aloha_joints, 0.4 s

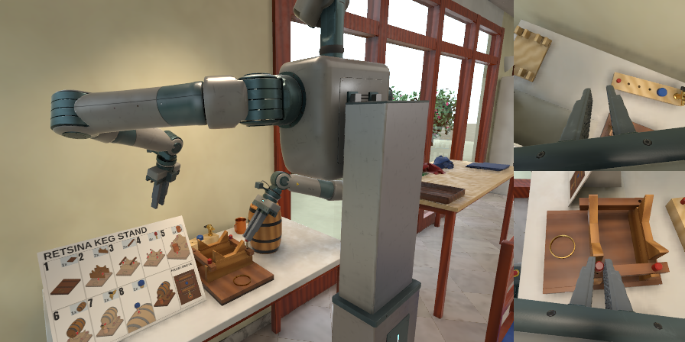R joints 19 25 -59 121 -143 71 -11, 395 53 142, 12 58 -80, 98 -20 0, 15. L joints 88 55 -109 119 53 -71 -76, 604 322 290, 39 11 -92, 48 -87 10, 25. Torso joints 919. Base. Camera -463 671 636, 77 -60 -21, -62 -78 -3
[1.532, 0.957, -1.894, 2.080, 0.933, -1.246, -1.327, 0.19, 0.332, 0.439, -1.026, 2.108, -2.488, 1.234, -0.199, 0.11, 0.919, 0.000, 0.000, 0.000]

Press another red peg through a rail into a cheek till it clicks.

[1.532, 0.957, -1.894, 2.081, 0.933, -1.247, -1.327, 0.19, 0.328, 0.440, -1.025, 2.097, -2.484, 1.217, -0.208, 0.00, 0.919, 0.000, 0.000, 0.000]
